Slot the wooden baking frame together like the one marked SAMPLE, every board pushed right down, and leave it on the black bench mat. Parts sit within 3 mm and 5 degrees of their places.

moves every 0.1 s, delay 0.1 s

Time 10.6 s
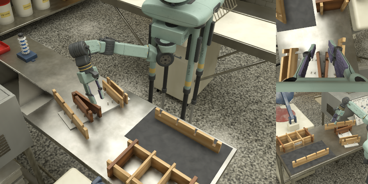C541 R450721492529590467425500434039e458708588

R436510509500503501500
R437515509500504501500
R443519508500504501500
R456525506500504501500
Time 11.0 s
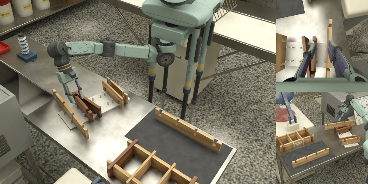C541 R424725497528590466422501437039e459708583

R473527503
R486520501
R495509500
R500502499
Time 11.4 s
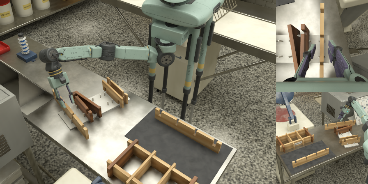C541 R414734498527590465421500439039e459711578

hold
hold
hold
R501511500500500500490
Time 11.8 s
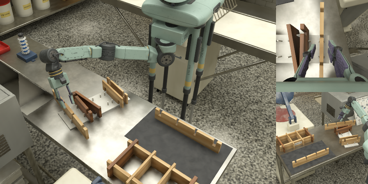C541 R414735498527590465421500439039e459711578

R501523500
R500531500
R501529500
R501524500
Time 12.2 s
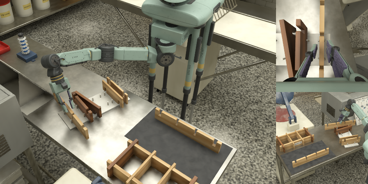C541 R415745498527590465421500439029e457718583

R500517500
hold
R500502500
hold
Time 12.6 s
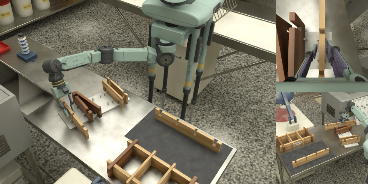C541 R414750498527590465421500439029e456720584

R500500500
R500500500500500500471
hold
hold
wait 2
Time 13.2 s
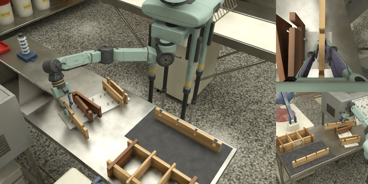C541 R414750498527590465421500439016e456720584

hold
hold
hold
R501498500
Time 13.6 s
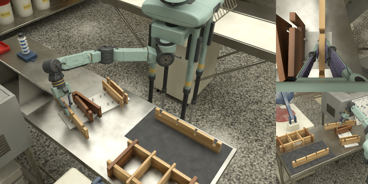C541 R415750498527590465421500439015e456720584

R501486500
R503470499
R509454496
R517447493
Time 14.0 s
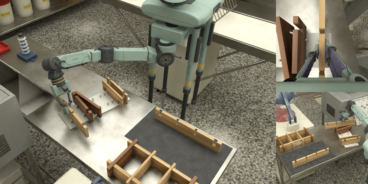C541 R415742498527590465421500439015e457714582

R530451488500498500500
R543460483500497500500
R552475479500496500500
R557487477500496500500
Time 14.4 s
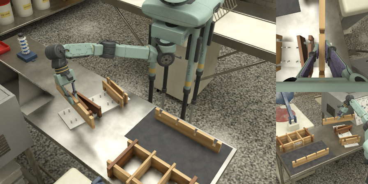C541 R429724492527590466422500437015e460707580

R558495477500496499500
R560497476500496499500
R559498476500497499500
R559499475500497499500
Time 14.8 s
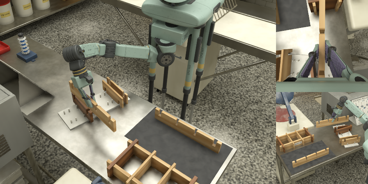C541 R450722483528590468425500434015e460707579

R559500475499497499500
R559501476499497499500
R559502476500497500500
R559503476500496500500
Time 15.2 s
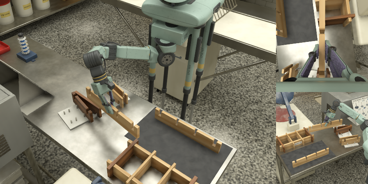C541 R475722472530590468428500431015e462707573

R559504476500496500500
R558505476500496500500
R559506476499496499500
R560507476499496499500
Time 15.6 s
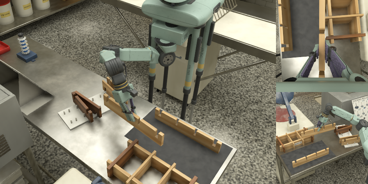C541 R502724461532590471432500427015e468706558

R559510477500497500500
R558512477500497500500
R557516478
R551519480499498500500
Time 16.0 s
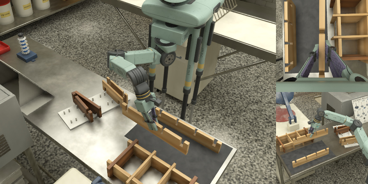C541 R527729451533590472436500424015e477706545

R539524485
R526525489
R512518495500500499500
R503508498
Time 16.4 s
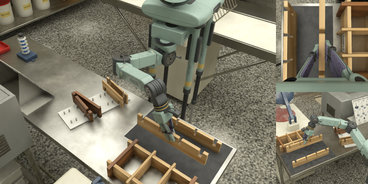C541 R542738445534590472437500423015e482709539

hold
R499500501
hold
hold
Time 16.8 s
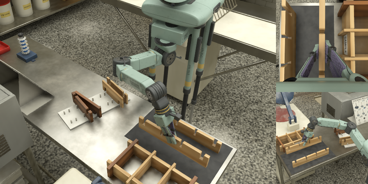C541 R542740445534590472437500423015e481710539

R499510500
R499521500
R499524500
R500520500
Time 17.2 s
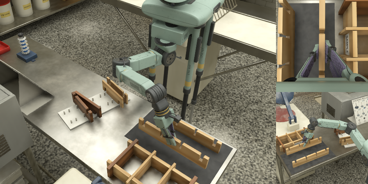C541 R542745445534590472437500423015e480713539

R500514500
R500510500
R500507500
R500505501
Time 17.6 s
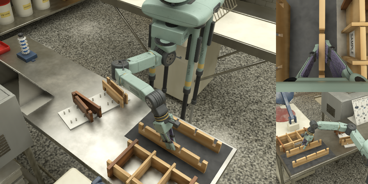C541 R542751445534590472437500423015e479715539

hold
hold
hold
R500501500500500500510
hold
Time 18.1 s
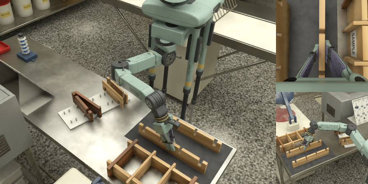C541 R542752445534590472437500423015e479716540

hold
R500499500
hold
R500496500
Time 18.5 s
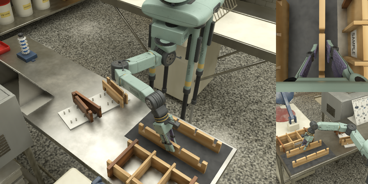C541 R542752445534590472437500423025e479716540

R500487500
R499475500
R497459503
R494447507
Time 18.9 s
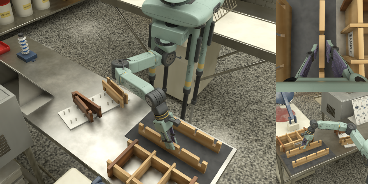C541 R542747445534590472437500423025e480713540

R485449519
R475459531500501500500
R465473542500502500500
R461484547501502500500
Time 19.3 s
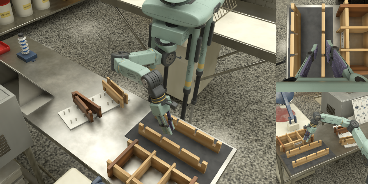C541 R536727452534590472436500423025e478704546

R458491550501502500500
R457494552501502500500
R458495552501503500500
R459496551502503500500e479510550
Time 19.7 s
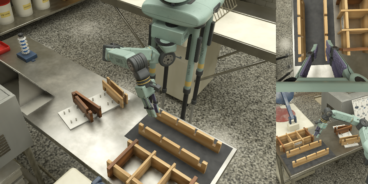C541 R517721475532590470433499426025e463704571

R457497552502503501500e482511551
R458499552502503501500
R457501552502504501500
R457503553502505501500
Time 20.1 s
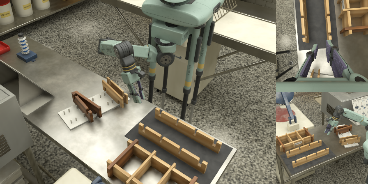C541 R500720497530590469430499429025e457709593

R457507552502506501500
R458510550502505500500
R458514549501505500500
R461518546501505500500e508511555
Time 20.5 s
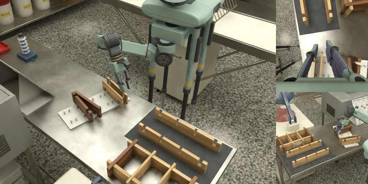C541 R485722515527591469425500434025e456714610

R469523537501505500500e510507548
R478524526
R489518512501501500500
R496510504
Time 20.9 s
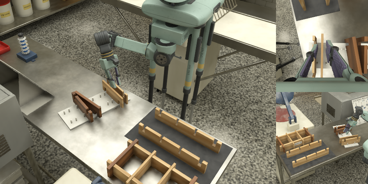C541 R472732531525591467421500439025e459722630

hold
hold
hold
R500509500500501500496
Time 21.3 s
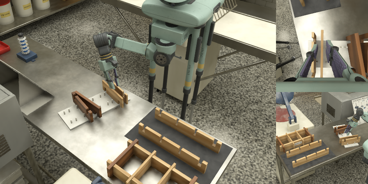C541 R472733532525591468421500439025e459722630

R500518500
R500527500
R501530500
R501527500
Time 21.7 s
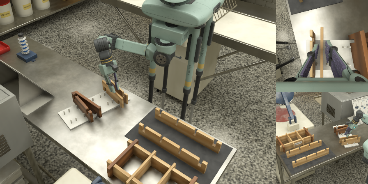C541 R472741532525591468420500440021e459726631

R500519500500500501500
R500510500
hold
hold
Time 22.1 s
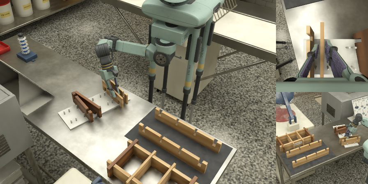C541 R472748532524591468420500440021e460731633

hold
R500500500500500500479
hold
hold
hold
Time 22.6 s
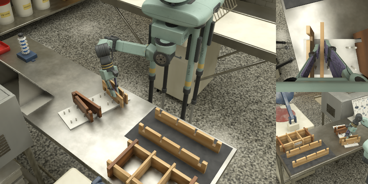C541 R472748532524591468420500440011e460731633

hold
hold
hold
hold
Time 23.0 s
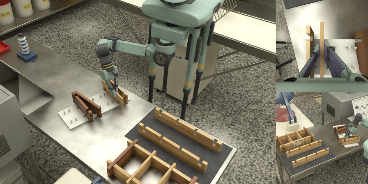C541 R472748532524591468420500440010e460731633

R500492500
R500479500
R500464498500501500500
R501451495501503500500
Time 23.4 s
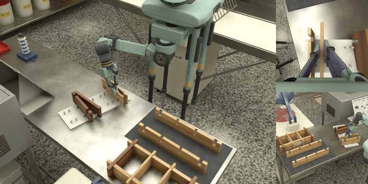C541 R472742532524591468420500440009e460729632

R504446486501508501500
R510450474502514501500
R518460462502519501500
R526469454501522501500
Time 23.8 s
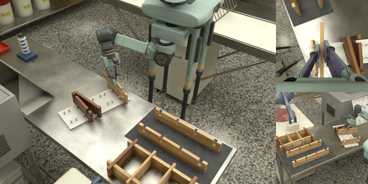C541 R474722524519592467412501452009e459712625

R531478453499522501500
R535482453498521500500e506471459
R539485453498520500500e503484448
R541488454499518500500e503493441
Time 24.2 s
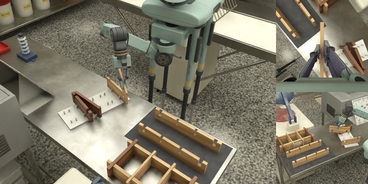C541 R487712505507593463402500481009e462695609

R543491456499518500500e508494437
R544494458499518500500e513494438
R546499459499519500500e518494438
R547504459499521500500e525491441
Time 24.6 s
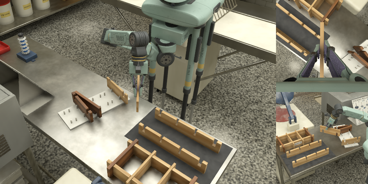C541 R507709484496593462401500510009e467691577

R546510463499523500500e528493444
R546515466498525500500e531495447
R544521470498525501500e533494453
R543527473498524501500e535501453
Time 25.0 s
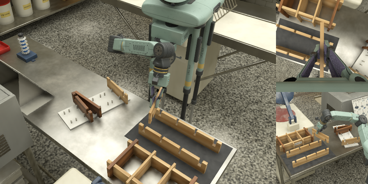C541 R526715469483592465410500544009e479688554

R535529478499520501500e529511458
R525531484499515500500e519515469
R513524491499509500500
R505513497
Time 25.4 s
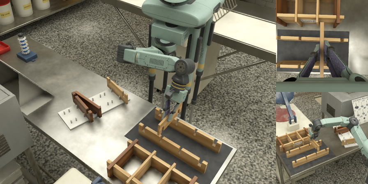C541 R537726462474591468422500563009e488692541

R501505500
hold
hold
hold
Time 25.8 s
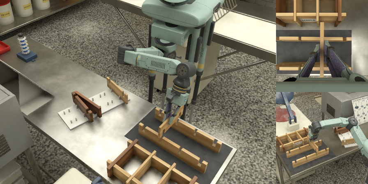C541 R538728462474591468422500563009e488692541

R499505501
R498511501
R498514500
R499513500501500499500
R500514500
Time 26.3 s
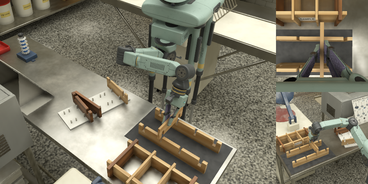C541 R537731462474591468422500563009e487694541

R500515500
R500516500
R500516500
R500514500
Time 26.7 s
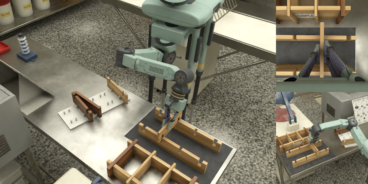C541 R537738462475592469422500563009e486696540

R500513500
R501513500
R500514500
R500515500
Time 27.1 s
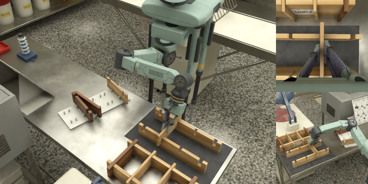C541 R537744462475592469422500563009e485700540

R500514500
R500513500
R500511500
hold
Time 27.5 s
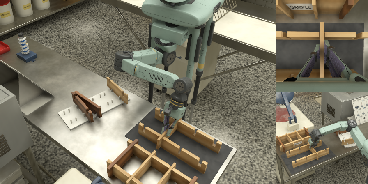C541 R537750462475592469422500563009e484702540

R500503500
hold
hold
R500502500500500500516
R500501500
